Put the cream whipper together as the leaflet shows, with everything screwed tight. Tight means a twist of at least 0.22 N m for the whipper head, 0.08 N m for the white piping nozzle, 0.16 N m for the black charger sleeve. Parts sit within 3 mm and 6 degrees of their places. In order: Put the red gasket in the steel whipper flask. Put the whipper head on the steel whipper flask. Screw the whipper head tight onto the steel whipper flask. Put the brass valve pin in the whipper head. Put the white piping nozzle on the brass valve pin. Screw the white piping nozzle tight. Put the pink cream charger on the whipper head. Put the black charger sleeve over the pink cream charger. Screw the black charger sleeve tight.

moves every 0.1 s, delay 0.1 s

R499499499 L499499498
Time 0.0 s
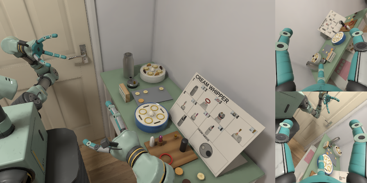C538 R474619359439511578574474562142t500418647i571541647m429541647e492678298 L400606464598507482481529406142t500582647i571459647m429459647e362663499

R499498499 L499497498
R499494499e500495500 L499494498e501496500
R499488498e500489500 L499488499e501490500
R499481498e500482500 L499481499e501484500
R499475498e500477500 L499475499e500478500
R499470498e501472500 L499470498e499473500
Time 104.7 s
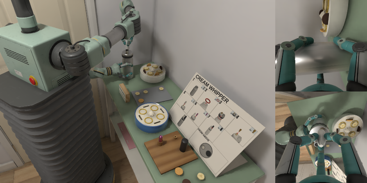C538 R482637561499600499598500482017t500484646i514508645m486508646e491580491 L486679551587510548517586452078t500542645i530488644m445464646e366673506

R499502499500453500500 Lt499488497
R499502498500458500500 Lt499488497
R499503498500467500500 Lt499488498
R499503498500477500500 Lt499488498
R499503499501487500500 Lt499488498
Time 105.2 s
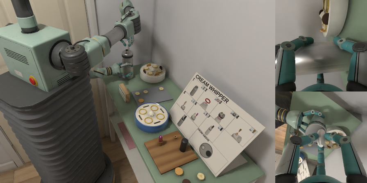C538 R483638561500600499591500541016t500484646i514508645m486508646e491579491 L486679551587510548517586452078t500542645i530488644m445464646e366673506

Lt499488497
R499501499 Lt499488497
R499500499 Lt499488497
Lt499488498
Ri482487488 Lt499488498
hold
Lt499488497
R499500499500507500500t500515493i482488489m520490488 Lt499488497
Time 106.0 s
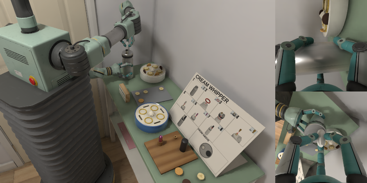C538 R482639561500600500588500548016t500484646i514508645m485507646e491580491 L486679551587510548517586452078t500542645i530488644m445464646e366673506

R499500499500520500500 Lt499488497
R499500499500536500500t500514493i483489490m519491489 Lt499488498
R499500499500551500500i484489490 Lt499488498
R499500499500560500500t500513493m518491490e498510502 Lt499488498
R499500499500565500500t500513494i485490491 Lt499488497
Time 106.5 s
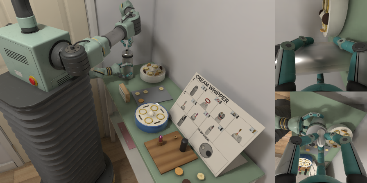C538 R482639561500600499600500509017t500484646i514508646m486508646e491580491 L486679551587510548517586452078t500542645i530488644m445464646e366673506

R499500499500567499500 Lt499488497
R499500499500568499500 Lt499488497
R499500499500568499500 Lt499488498
R499500499500568500500e498512501 Lt499488498
R499500499500567500500m517491491 Lt499488498
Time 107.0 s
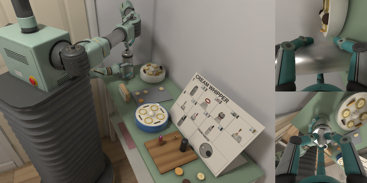C538 R482639561500600500565500424017t500484646i515508646m486508646e491583491 L486679551587510548517586452078t500542645i530488644m445464646e366673506

R499501499500567500500 Lt499488497
R499500499500567499500m516491491 Lt499488497
R499500499500567499500t500512494 Lt499488497
R499500499500567499500 Lt499488498
R499500499500567500500 Lt499488498
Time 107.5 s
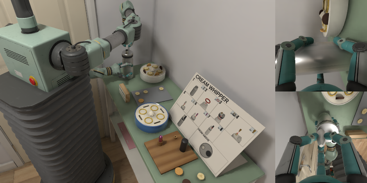C538 R483639561500600500474500403017t500484646i515508646m486508646e492587491 L486679551587510548517586452078t500542645i530488644m445464646e366673507

R499500499500567500500 Lt499488498
R499501499500567500500 Lt499488497
R499501499500567500500e497505503 Lt499488497
R499500499500567500500 Lt499488497
R499500499500567500500e498501502 Lt499488498
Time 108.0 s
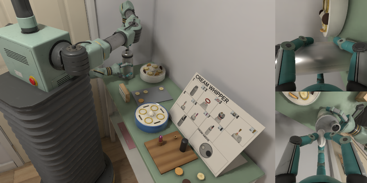C538 R483639561500600500406500467017t500484646i515508646m486508646e491590492 L486679551587510548517586452078t500542645i530488644m445464646e366673507

R499500499500567500500 Lt499488498
R498500499500567500500e497499503 Lt499488498
R498501499499567500500 Lt499488497
R498500499499564500500t500513494i483491491m516490491e497499502 Lt499488497
R499501499500557500500 Lt499488497
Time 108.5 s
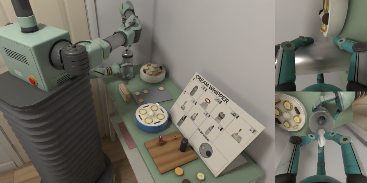C538 R483639561500600500419500559017t500484646i515508646m486508646e491590492 L486679551587510548516586452078t500542645i530488644m445464646e366673506

R499500499500546500500e498500503 Lt499488498
R499500499500533500500 Lt499488498
R499500499500522500500t500507497i491495496m508495496 Lt499488498
R498500499500512500500t500500499i500499500m501500500 Lt499488497
R498500499500506500500t500499500i501501500m499501500 Lt499488497
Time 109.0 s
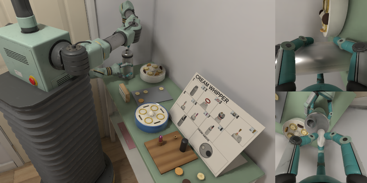C538 R483639561500600500463500593017t500483646i515508646m486508646e491590492 L486679551587510548517586452078t500542645i530488644m445464646e366673506

Rt500498500i502502500m498501500 Lt499488497
R499501499500501500500t500497500i503502500m497502500 Lt499488498
Rt500497500i503502500m497502500 Lt499488498
Rt500497500i502501500 Lt499488498
R498498498i501501500m498501500 Lt499488497
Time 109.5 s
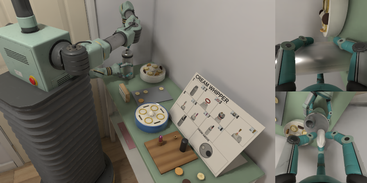C538 R483640561500600500466500594026t500479646i519510646m482510646e491590492 L486679551587510548517586452078t500542645i530488644m445464646e366673506

Ri501501500m498501500 Lt499488497
Rt500499500 Lt499488497
R499498499500498500500 Lt499488498
R499498499500487500500 Lt499488498
R499497499500473500500 Lt499488498
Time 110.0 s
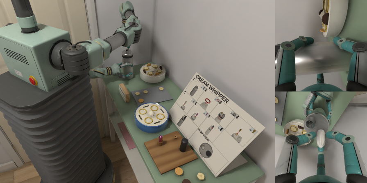C538 R483640561500600500465500594030t500477646i520511646m480511646e491590492 L486679551587510548517586452078t500542645i530488644m445464646e366673506

R499497498500456500500 Lt499488497
R500498498500444500500 Lt499488497
R500498499500437500500 Lt499488497
R499499499500434500500 Lt499488498
R499498499500434500500 Lt499488498
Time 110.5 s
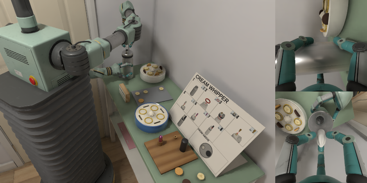C538 R483639561500600500413500550030t500477646i520511646m480511646e492587491 L486679551587510548517586452078t500542645i530488644m445464646e366673506

R498499499500433500500 Lt499488498
R499499498500433500500 Lt499488497
R499499498500433500500 Lt499488497
R499498498500434500500 Lt499488497
R499498499500434500500 Lt499488498
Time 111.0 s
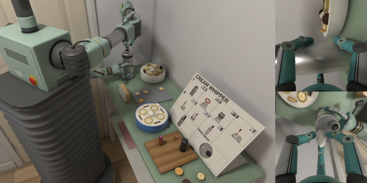C538 R483639561500600500410500457030t500477646i520511646m480511646e492583491 L486679551587510548517586452078t500542645i530488644m445464646e366673506

R499498499500434500500 Lt499488498
R498498499500433501500 Lt499488498
R498499498500433501500 Lt499488497
R499499499500433500500 Lt499488497
R499499498500433500500 Lt499488497
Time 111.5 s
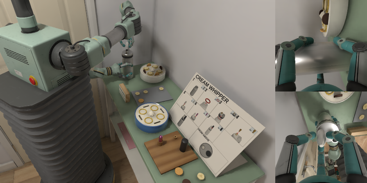C538 R482639561499600500483499401030t500477646i520511646m480511646e491580491 L486679551587510548517586452078t500542645i530488644m445464646e366673506

R499499499500433500500 Lt499488498
R499499498500433500500 Lt499488498
R499498499500434500500 Lt499488498
R499498499500434500500 Lt499488497
R499498499500434500500e496501503 Lt499488497
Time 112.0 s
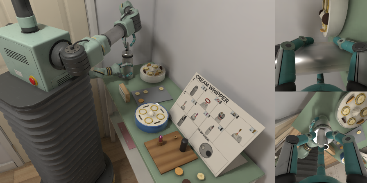C538 R483639561500600500572500430030t500477646i520511646m480511646e491577491 L486679551587510548517586452078t500542645i530488644m445464646e366673506

R499499498500433501500 Lt499488497
R499499498500434501500 Lt499488498
R499499498500439500500 Lt499488498
R499498499500447500500 Lt499488498
R498499499500460500500 Lt499488497
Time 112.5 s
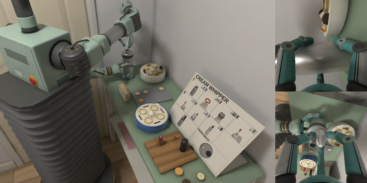C538 R483639561500600500599500516030t500477646i520511646m480511646e491576491 L486679551587510548517586452078t500542645i530488644m445464646e366673506

R499498499500473500500t500504500i497499500m503499500 Lt499488497
R499499498500484500500m504498500 Lt499488497
R499499498500493500500t500504500i497498500 Lt499488498
R499499498500509500500t500504500i497498500m504498500 Lt499488498m547528491
R499499499500525500500t500501500i499500500m501500500 Lt499488498
